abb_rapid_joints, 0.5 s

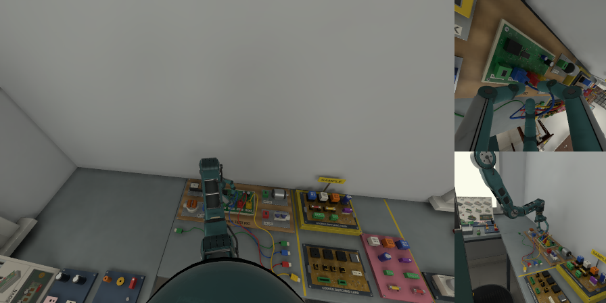R joints -7 23 84 4 -100 106, 515 -23 99, 0 -57 -82, -17 -81 56, 27, tips 0 -18 150, 20 12 152, -20 12 152. Torso joints 751. Base. Camera 109 -2 845, 67 -2 -74, -2 -100 0
MoveAbsJ [-6.8,23.1,84.0,4.4,-100.4,105.6], vmax, fine, tool0;
g_MoveTo 26.6;
Set_thumb [0.0,-18.5,150.0];
Set_index [20.0,11.6,152.0];
Set_middle [-20.1,11.6,151.6];
Set_torso [751.0];
Set_base [0.0,0.0,0.0];

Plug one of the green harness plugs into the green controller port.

MoveAbsJ [-4.2,17.2,103.3,27.0,-114.5,97.3], vmax, fine, tool0;
g_MoveTo 27.5;
Set_thumb [0.0,-21.8,152.4];
Set_index [19.0,11.6,152.0];
Set_middle [-18.8,10.9,152.7];
